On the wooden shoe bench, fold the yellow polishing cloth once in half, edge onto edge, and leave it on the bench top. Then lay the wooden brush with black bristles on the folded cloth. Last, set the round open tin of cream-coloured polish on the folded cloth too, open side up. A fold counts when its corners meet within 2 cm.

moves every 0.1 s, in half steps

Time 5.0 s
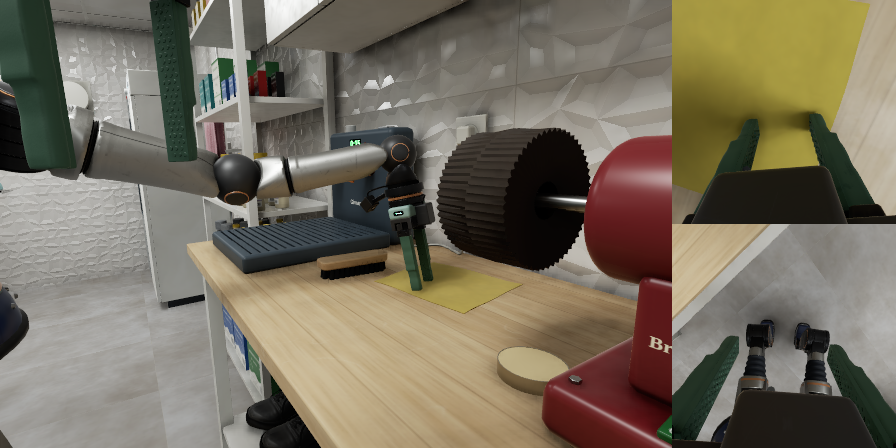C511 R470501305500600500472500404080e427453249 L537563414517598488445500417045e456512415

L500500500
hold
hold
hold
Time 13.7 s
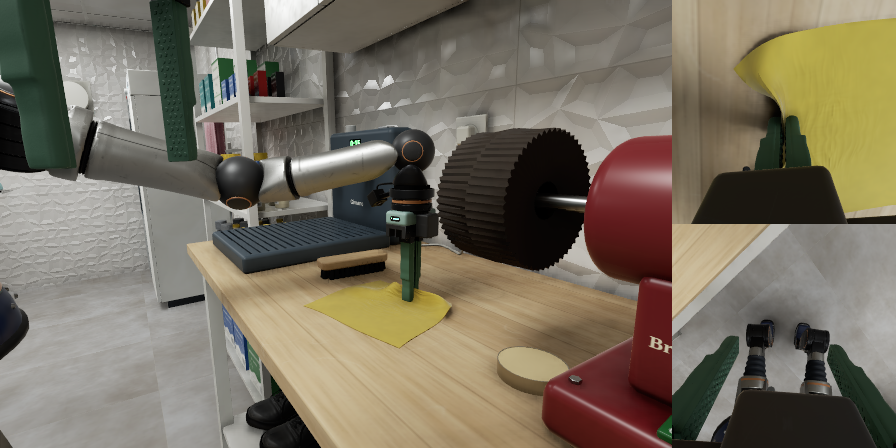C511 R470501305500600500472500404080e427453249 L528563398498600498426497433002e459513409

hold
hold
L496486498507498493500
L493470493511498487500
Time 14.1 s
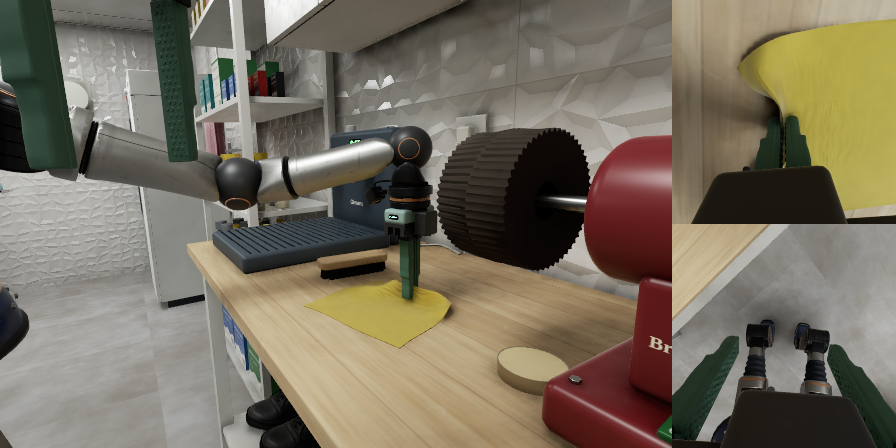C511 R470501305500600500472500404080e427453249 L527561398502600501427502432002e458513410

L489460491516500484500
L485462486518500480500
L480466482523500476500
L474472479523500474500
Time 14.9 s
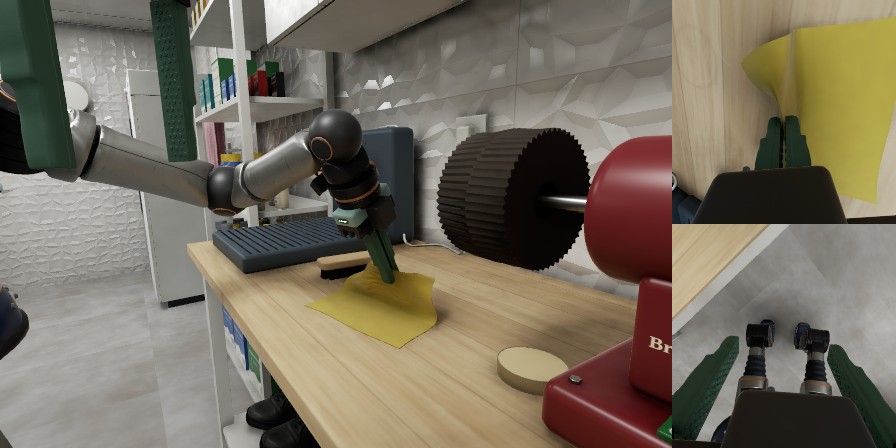C511 R470501305500600500472500404080e427453249 L518551389535587533436549441002e450517420

L478504479525500475500
L482508482523500474500
L484512484523500472500
L484514484523500472500
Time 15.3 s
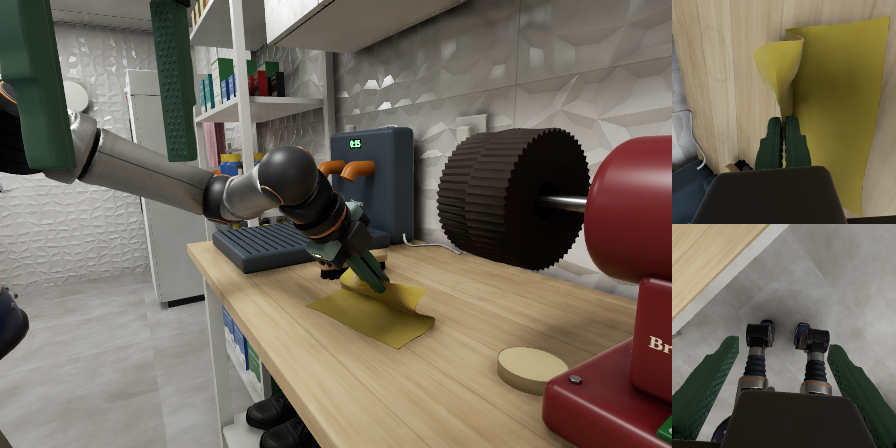C511 R470501305500600500472500404080e427453249 L514552385551571547448570451002e449521418

L485516486523500476500
L487518489521500478500
L489518491516500482500
L493518493511502489500
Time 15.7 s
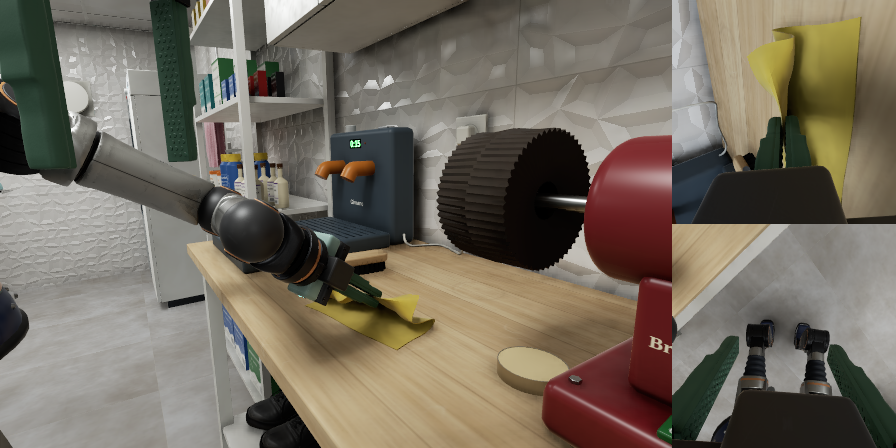C511 R470501305500600500472500404080e427453249 L512556383561556556459583462002e448525416

L495518493507500493500
L494520495505500494500
L496514498
hold
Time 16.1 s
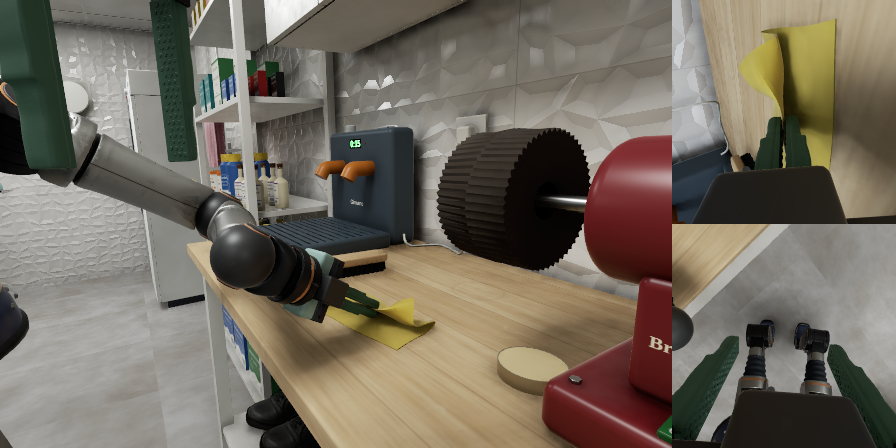C511 R470501305500600500472500404080e427453249 L511559382563553557461585464002e448528414

hold
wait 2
L500498500500500500512
hold
hold
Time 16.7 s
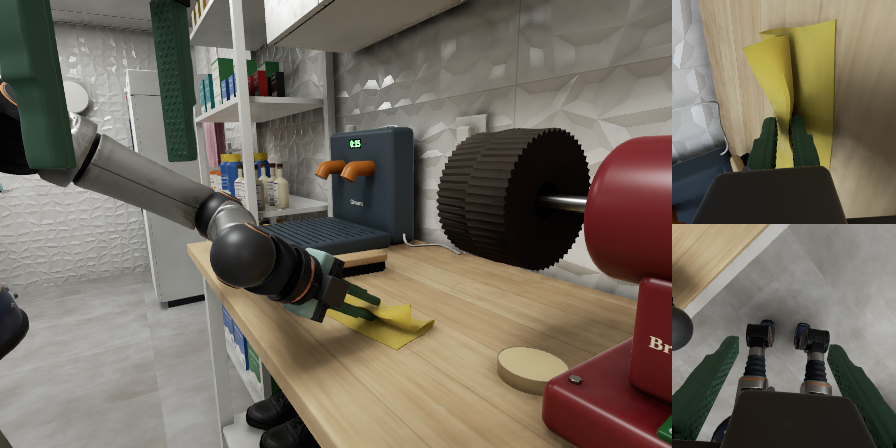C511 R470501305500600500472500404080e427453249 L511559382563553557461585464014e448527414

hold
L500500500502500500521
L502494502
L502490502500500502517
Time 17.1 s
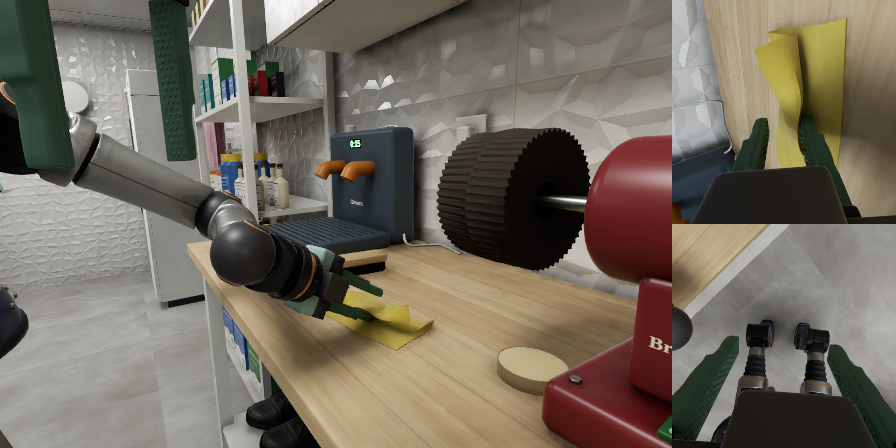C511 R470501305500600500472500404080e427453249 L511557382563552558462586465031e448527414

L496492498
L490492485498502502500e516476498
L486486480e540432500
L483482488498498502500e544416501
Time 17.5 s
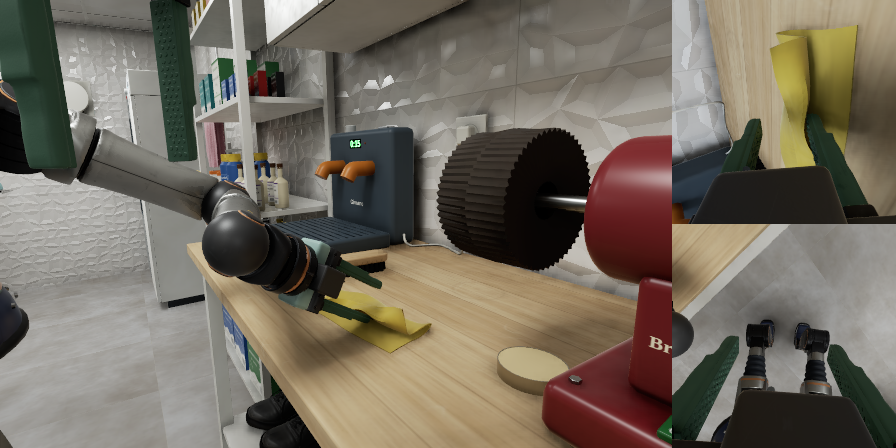C511 R470501305500600500472500404080e427453249 L510556380563553557461585464040e452520414

L481480492495498508500e532426502
L481470486488500515500e520442504
L482458484481500522520e509454509
L487454489477498526500e500462518
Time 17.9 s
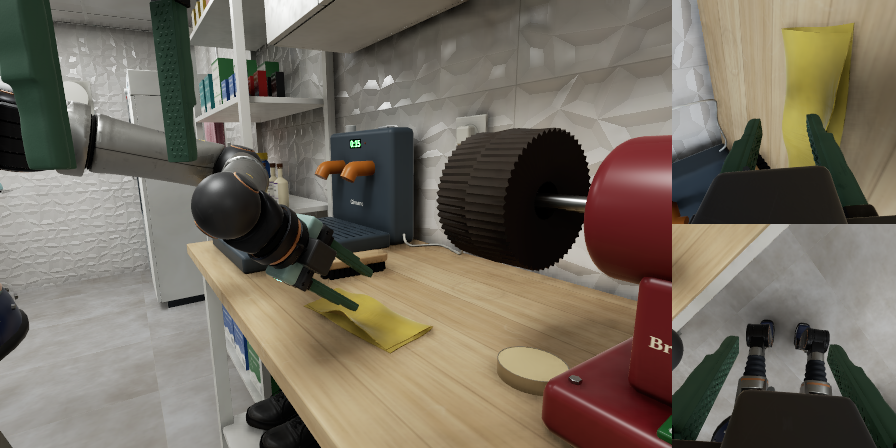C511 R470501305500600500472500404080e427453249 L506549377558563553454578458042e457507416

L494454495475498527500e496460522
L500454500477500528500e496452520
L504456502477500526500e494450521
L504464502481500522500e494462515
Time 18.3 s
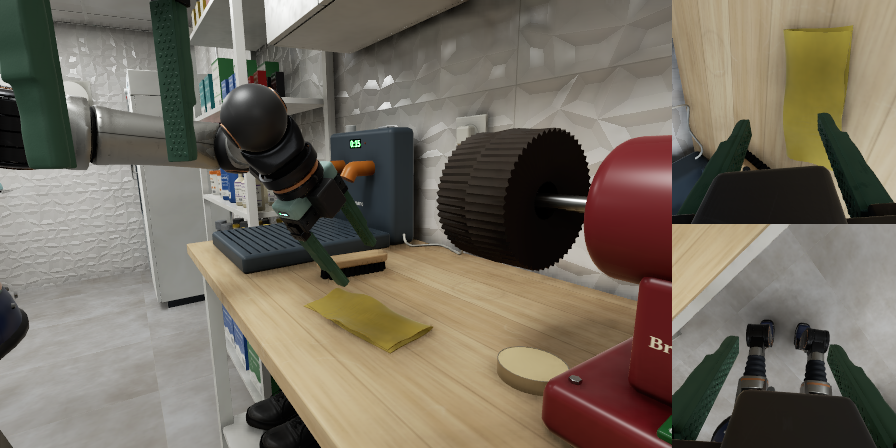C511 R470501305500600500472500404080e427453249 L505539377543581540441559445060e456497420

L502474500486500517500e495478511
L500486500491500507500e498484504
Le498494504
hold
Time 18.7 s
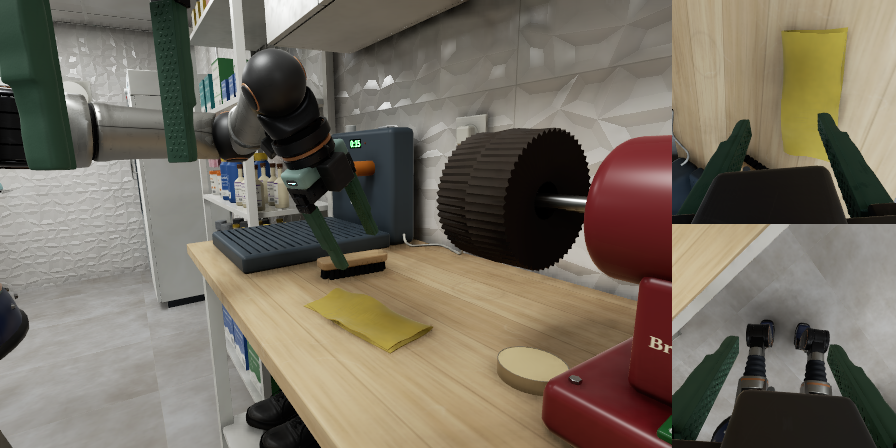C511 R470501305500600500472500404080e427453249 L506535377537586534437550441060e455494422

hold
L500502522496488502520
L499506546490476503500
L500510570481462504500
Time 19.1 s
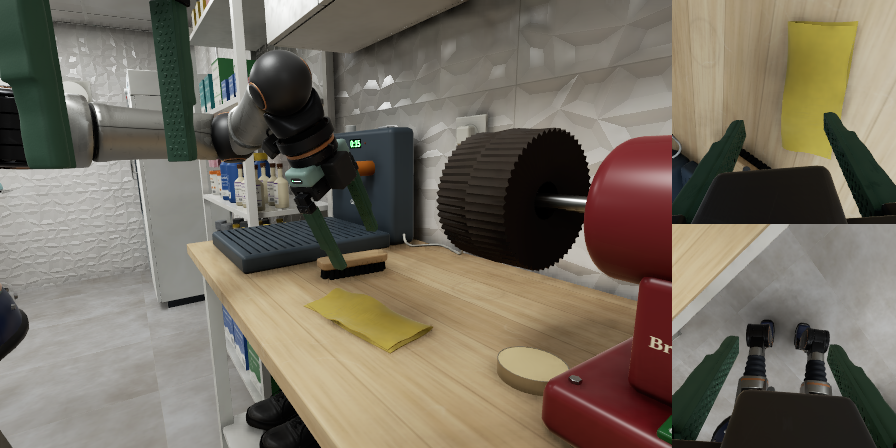C511 R470501305500600500472500404080e427453249 L505536382534588534442548434075e453494424

L499512584477452506500
L498512590477448506500
L500512593477448506500
L500512593477448504500
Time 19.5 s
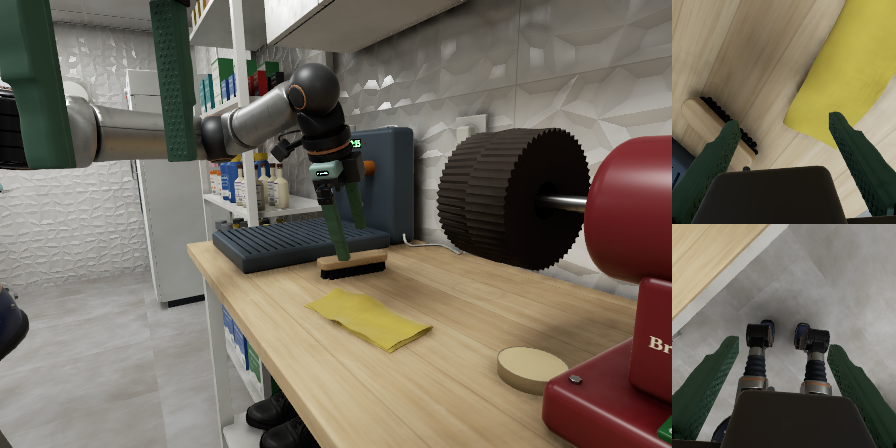C511 R470501305500600500472500404080e427453249 L505538401518594528470532410080e443494433

L500512591477448504500
L500510591475448505500
L502512589475448505500
L502510591477448504500
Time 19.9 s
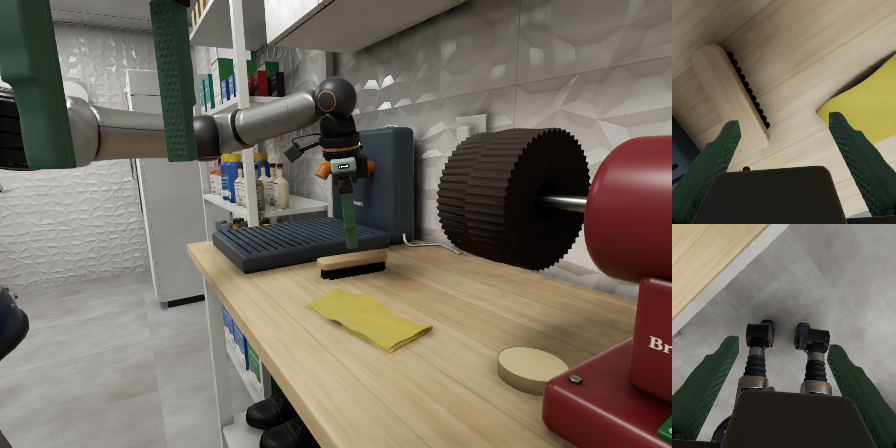C511 R470501305500600500472500404080e427453249 L505541421506599515507514401080e436493439

L501512587477450506500
L502520573479456504500
L502528555486464502500
L500536532494480501500
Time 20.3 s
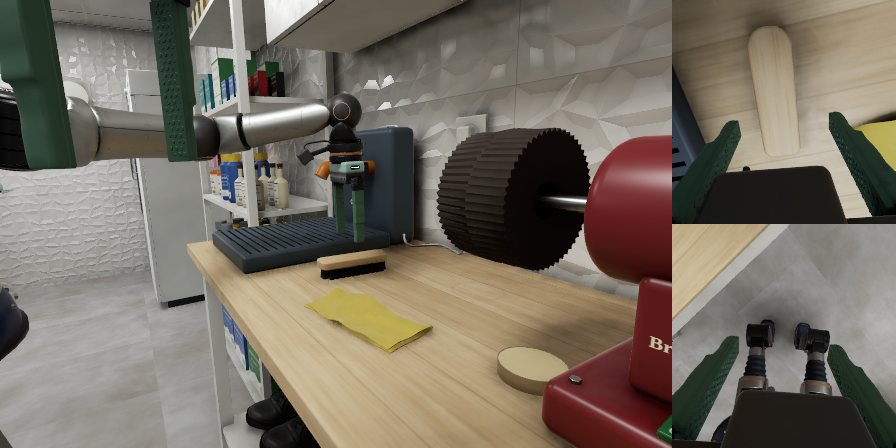C511 R470501305500600500472500404080e427453249 L504545436501600501540501408080e433493440

L500538514
L501526506500500500500
hold
hold
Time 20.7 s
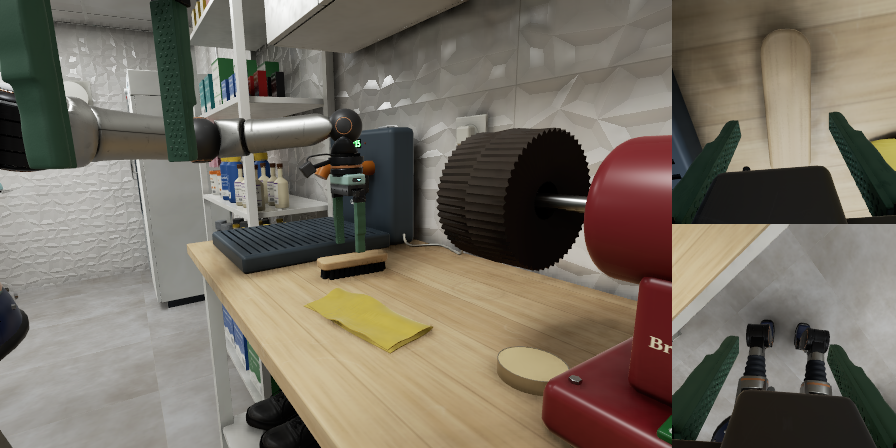C511 R470501305500600500472500404080e427453249 L504550439500600500542500409080e433494440

hold
hold
L502516498500504500500
L504530496500506500500
L504534496500506500500
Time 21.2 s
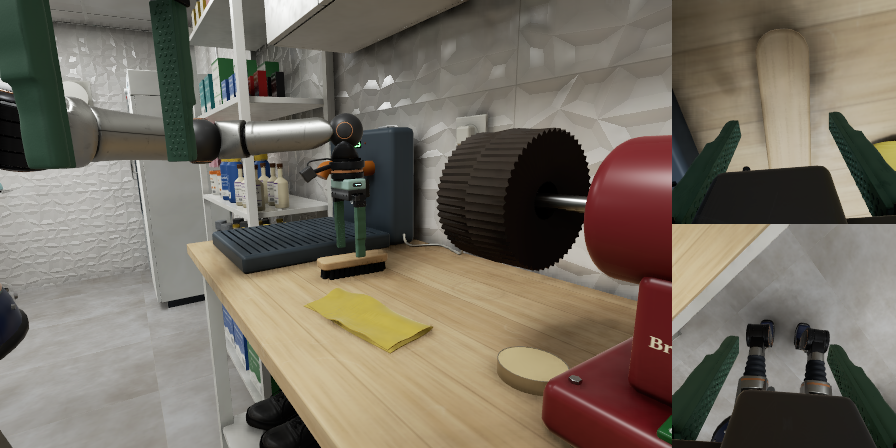C511 R470501305500600500472500404080e427453249 L505554438500600500540500408080e433494440

L502532498
L500528498
L500524500
L500514500
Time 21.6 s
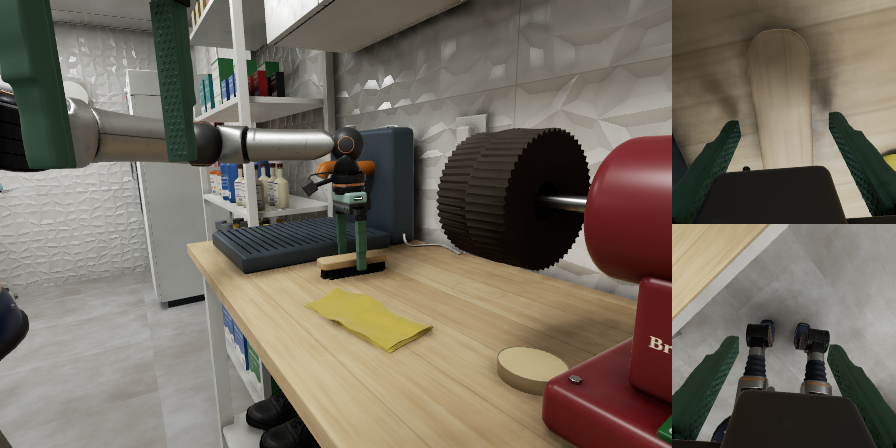C511 R470501305500600500472500404080e427453249 L505559438500600500539500408080e433496440

hold
hold
L500500500500502500494
hold
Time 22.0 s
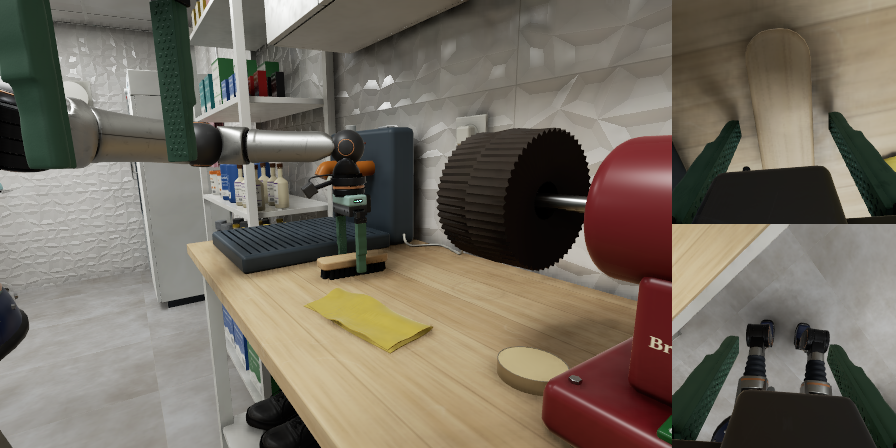C511 R470501305500600500472500404080e427453249 L505560438500600500538500407074e434496440

L500500500500500500494
L500500498500500500494
hold
L500500500500500500494
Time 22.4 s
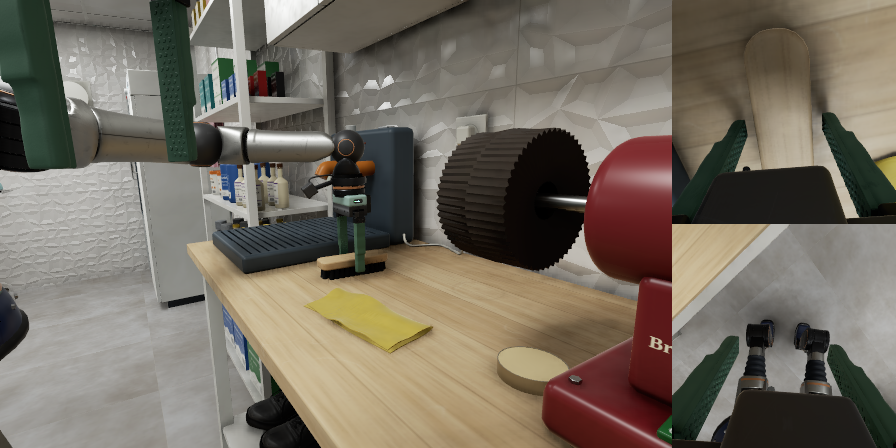C511 R470501305500600500472500404080e427453249 L505560438500600500538500407063e434496440

hold
L500500500500500500494
hold
L500500500500500500494
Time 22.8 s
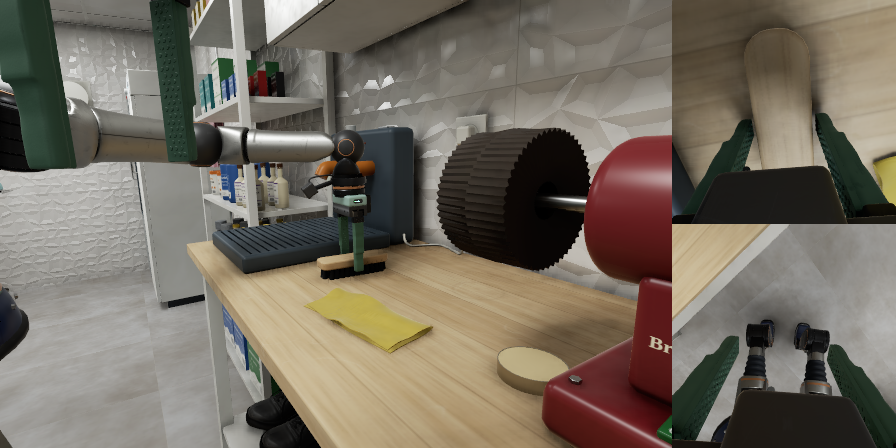C511 R470501305500600500472500404080e427453249 L505560438500600500538500407051e434496440

hold
L500500500500500500494
hold
L500500500500500500494
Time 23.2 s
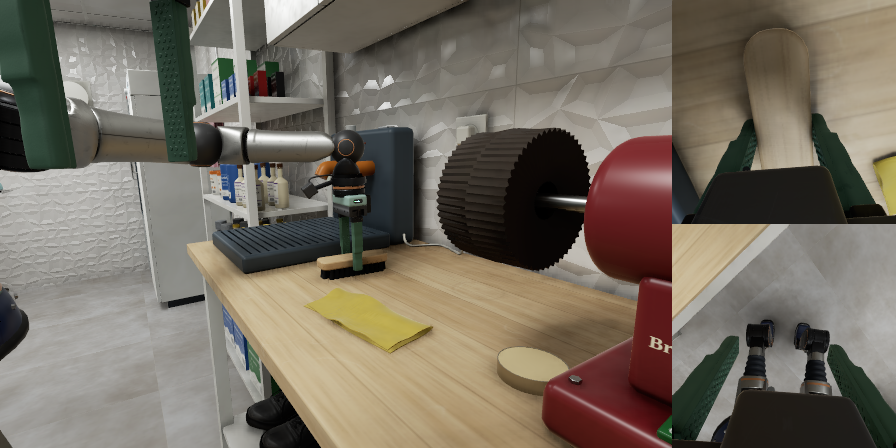C511 R470501305500600500472500404080e427453249 L505560438500600500538500407045e434496440

hold
L500500500500500500494
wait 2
L500476500500504500500
L500454496500514500500
L497444470500532500500e500484502
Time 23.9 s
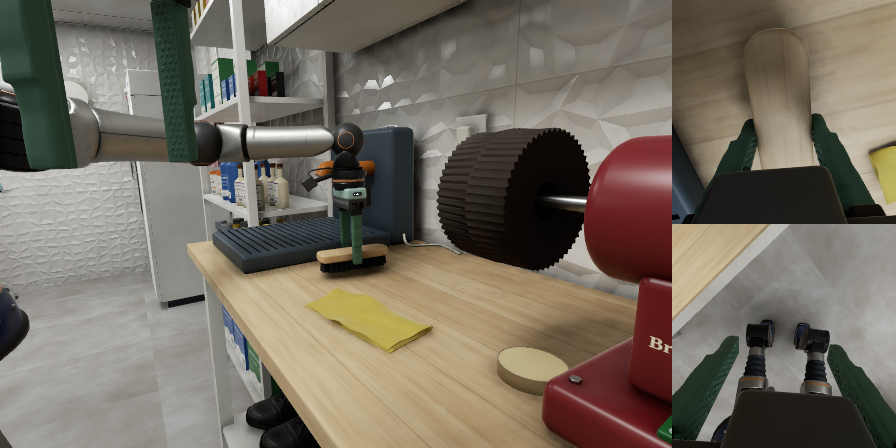C511 R470501305500600500472500404080e427453249 L505556437500600500533500406045e433495440

L492450441502546500500
L491468415502552500500
L491488396500554500500
L490496388500554502500
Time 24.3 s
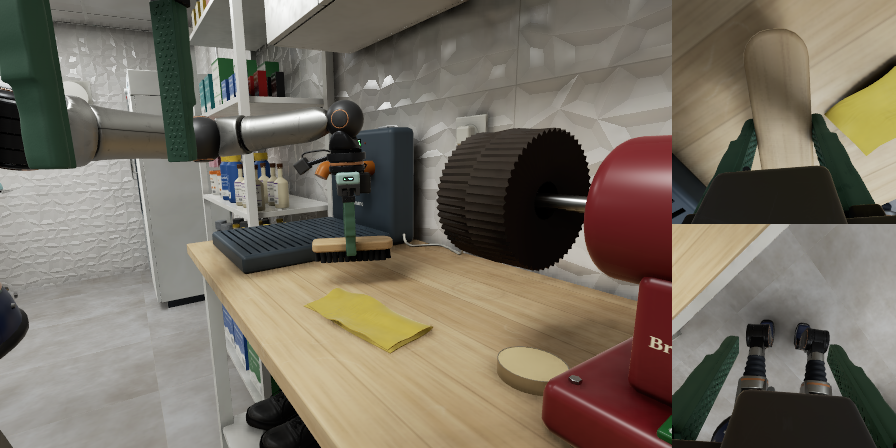C511 R470501305500600500472500404080e427453249 L504548420501600501497501400045e435494439

L490496388500552502500
L490496392500552500500
L491502400498550500500
L494520431498532500500e522504482
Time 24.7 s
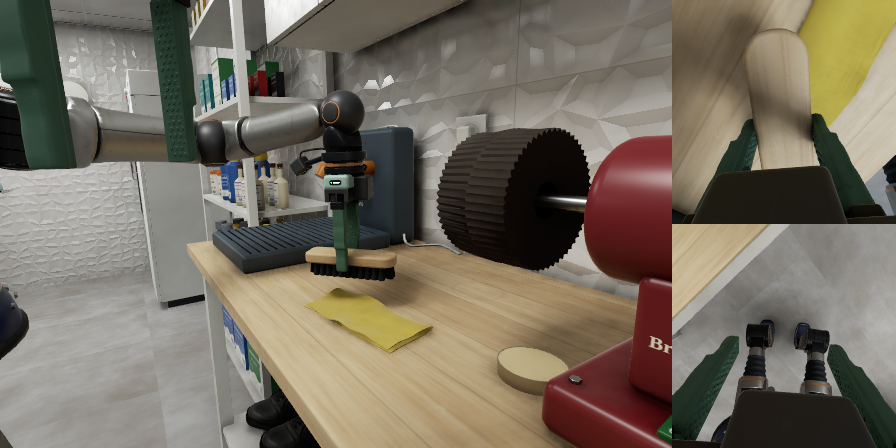C511 R470501305500600500472500404080e427453249 L503548399501600501463501407045e442496434

L498534466500514500500
L499524488
hold
hold
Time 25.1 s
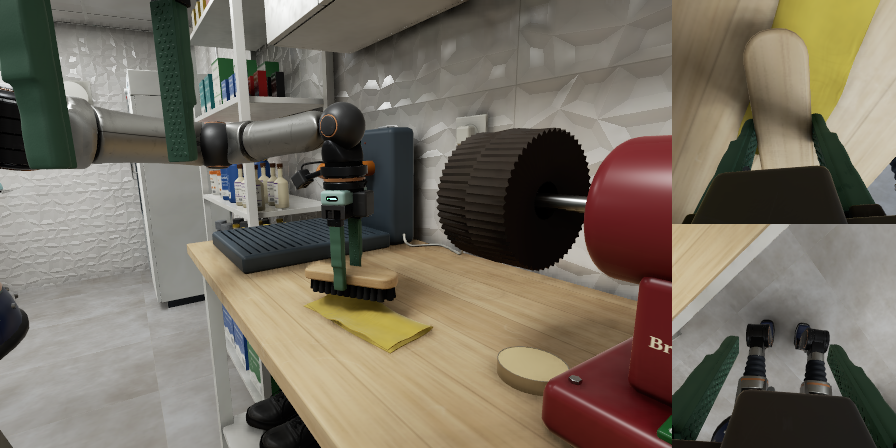C511 R470501305500600500472500404080e427453249 L502553392501600501453501412045e443497433

hold
hold
L500512502
L500526502
L498528502
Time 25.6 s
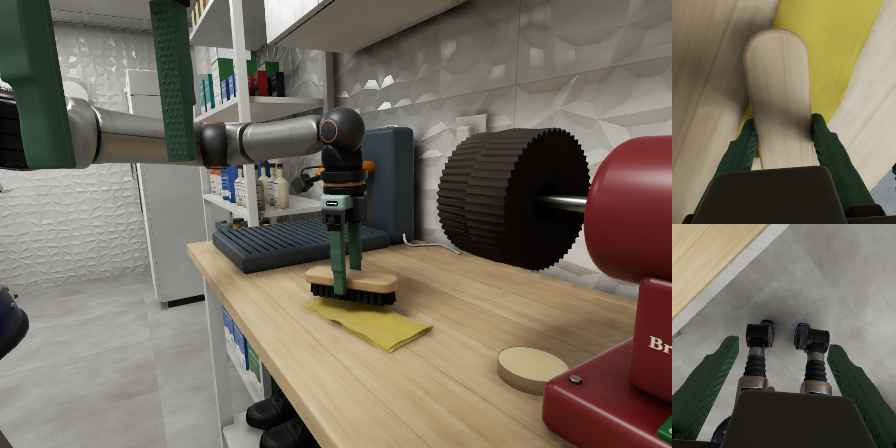C511 R470501305500600500472500404080e427453249 L502555392501600501453501412045e443497433

L500520500
L500514500
L500514500500500500517
L500510500
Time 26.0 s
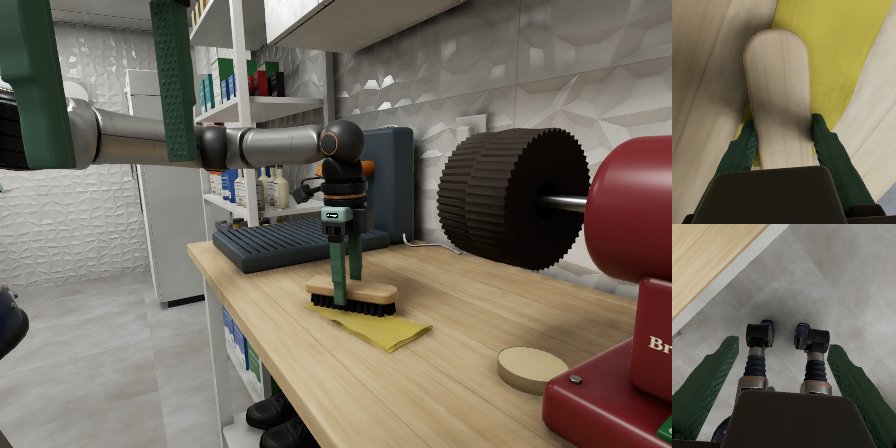C511 R470501305500600500472500404080e427453249 L502559393501600501453501412046e443498433

hold
hold
hold
hold
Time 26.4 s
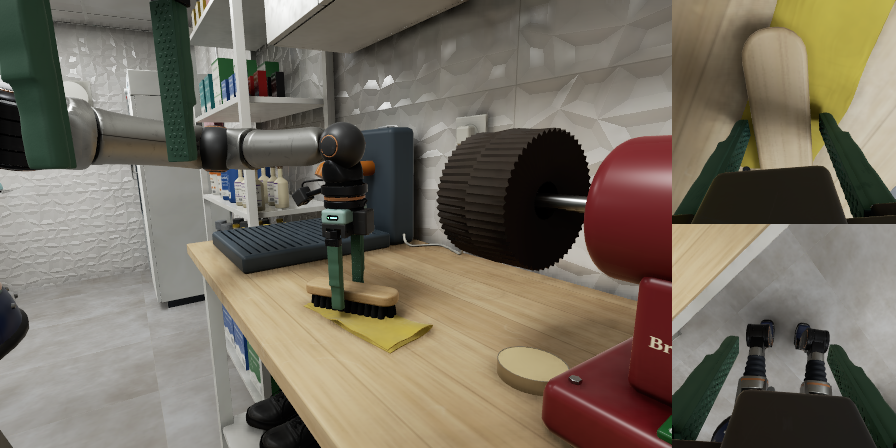C511 R470501305500600500472500404080e427453249 L502560393501600501453501412062e443498433

L502474500497496492500
L506446497492492479500
L516428482489488469500
L526426461488484462500
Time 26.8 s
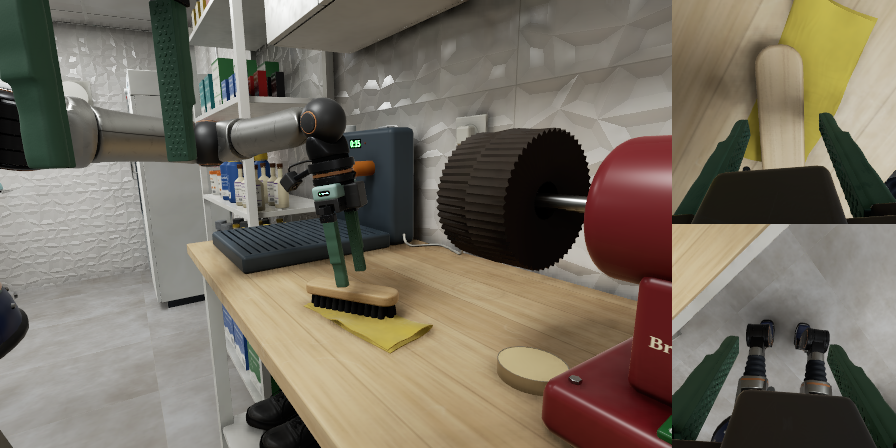C511 R470501305500600500472500404080e427453249 L504548390518598496460504408062e439496437

L542440432486482458500
L552458413486482458518
L557476402487482456500
L559490402487482456500
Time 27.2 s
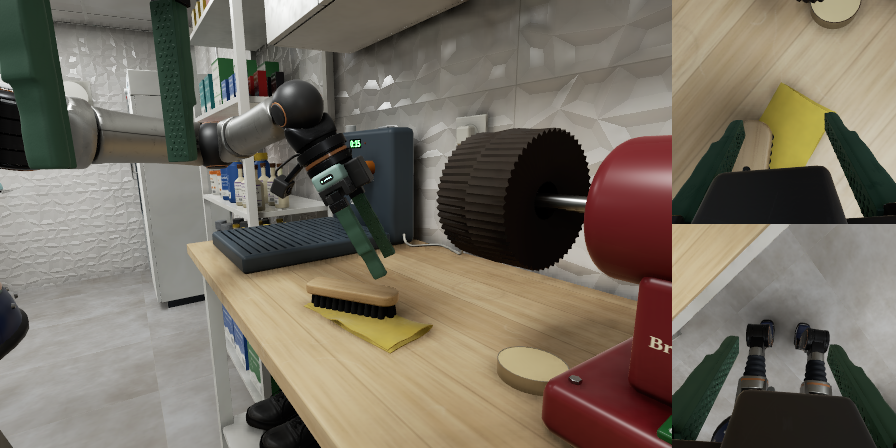C511 R470501305500600500472500404080e427453249 L516540371549587492474506404076e442497434

L557508404487484456500
L557522406487484456500e544534448
L554534413486482458500e541544442
L553538423486484460500
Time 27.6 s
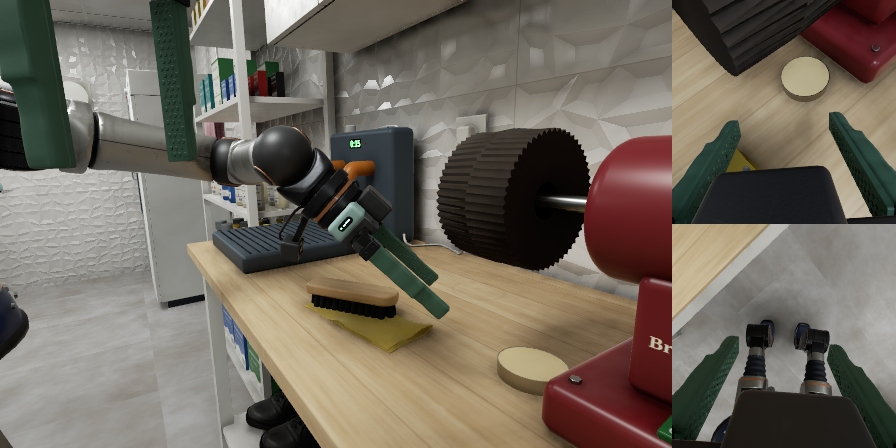C511 R470501305500600500472500404080e427453249 L528545352574566493488502401080e452504423

L550540445491490473500
L548538469496494485500
L544534487
L537530494
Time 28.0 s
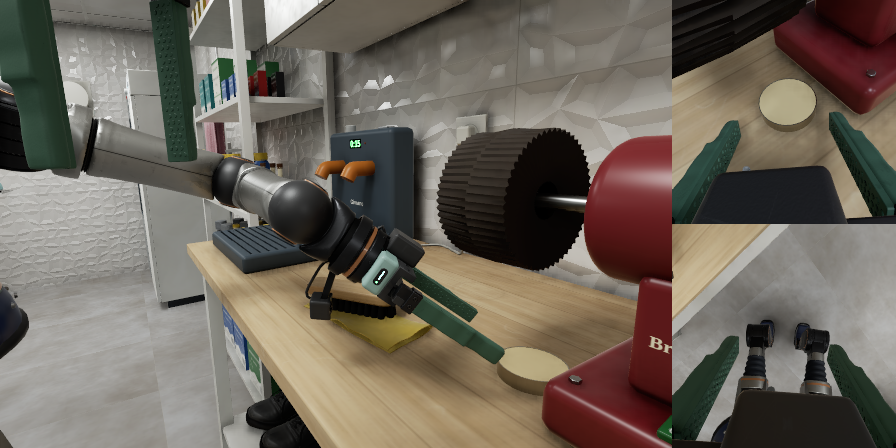C511 R470501305500600500472500404080e427453249 L538553345581558494492500400080e457513413

L524516499
hold
hold
hold
L516512498500502500500
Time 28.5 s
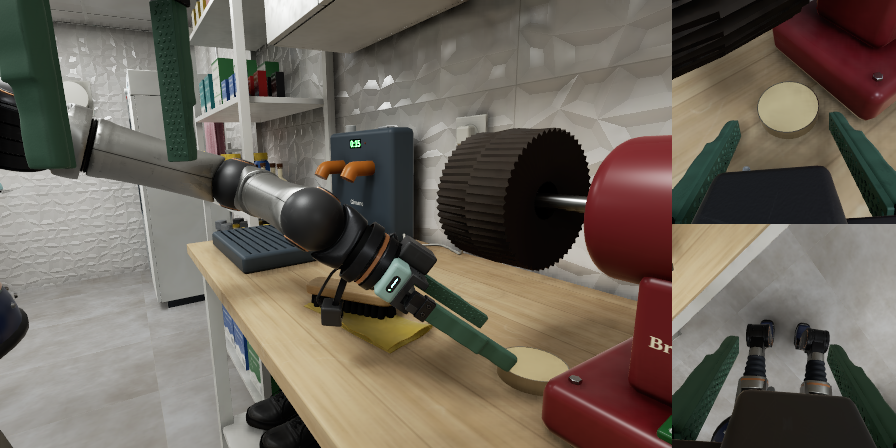C511 R470501305500600500472500404080e427453249 L540554345581558493492500400080e457513412

L533522496500504500500
L537526494500506500500
L533524494
L529522495500502500500
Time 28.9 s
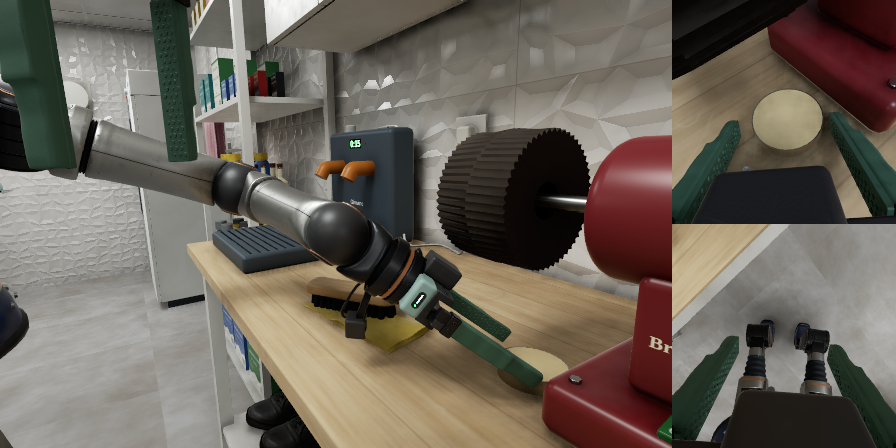C511 R470501305500600500472500404080e427453249 L548559344581558491489500401080e459515408

L525518497e508498485
L514510498
hold
hold
L500498500500500500495
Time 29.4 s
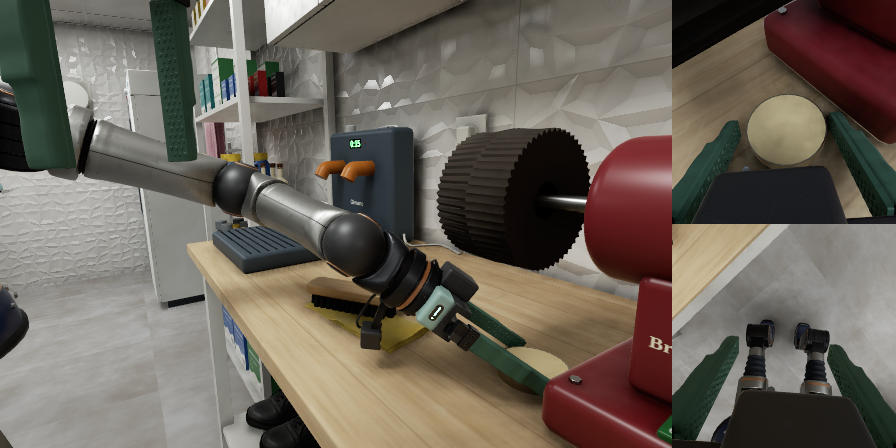C511 R470501305500600500472500404080e427453249 L551561344581558491488500401080e460515405

hold
hold
L500500502500500500495
hold
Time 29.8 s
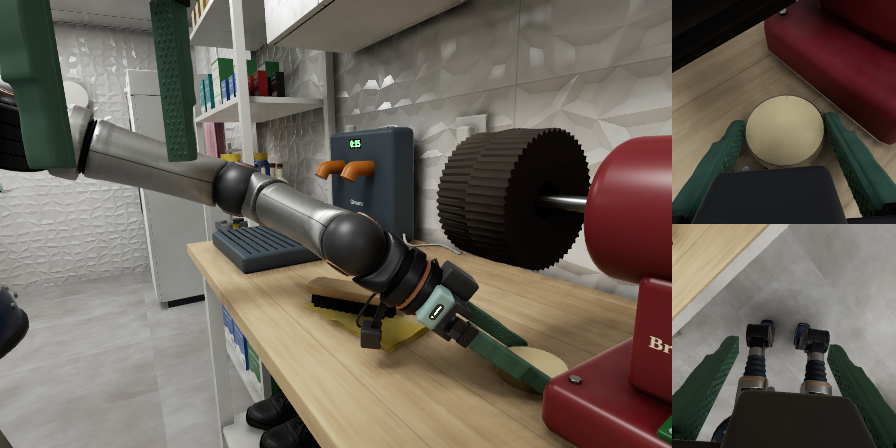C511 R470501305500600500472500404080e427453249 L551561344581558491488500401070e460515406

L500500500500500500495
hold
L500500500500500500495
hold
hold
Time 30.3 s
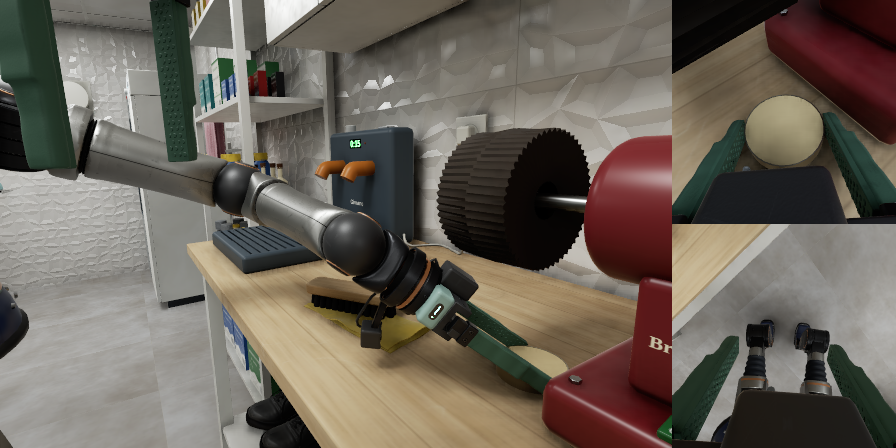C511 R470501305500600500472500404080e427453249 L551561344581558491488500401069e460515406

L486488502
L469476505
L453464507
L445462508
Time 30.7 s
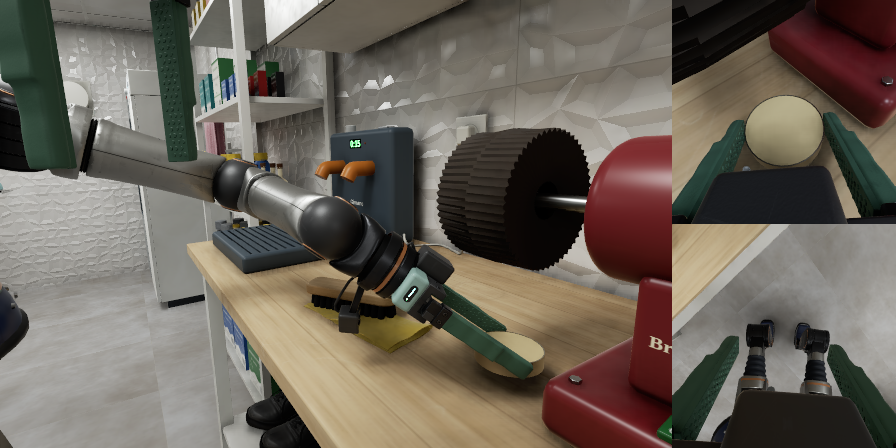C511 R470501305500600500472500404080e427453249 L543556345581558491488500401070e458514410

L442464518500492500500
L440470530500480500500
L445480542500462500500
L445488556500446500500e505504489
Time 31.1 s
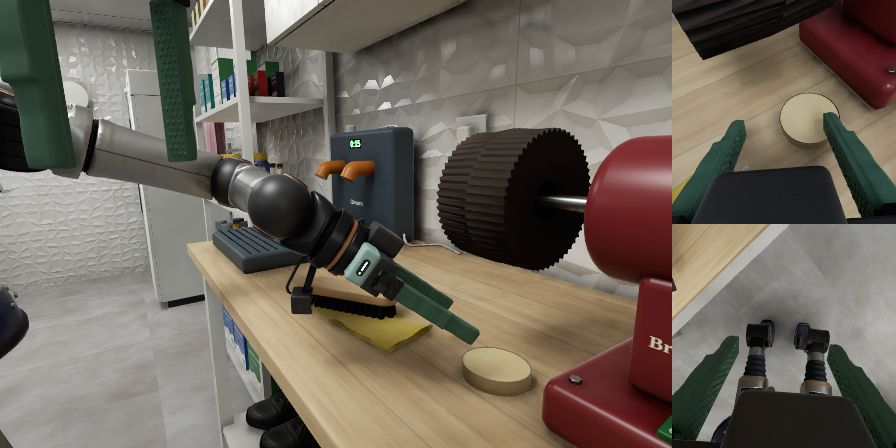C511 R470501305500600500472500404080e427453249 L532550351581558502503500400070e455513415

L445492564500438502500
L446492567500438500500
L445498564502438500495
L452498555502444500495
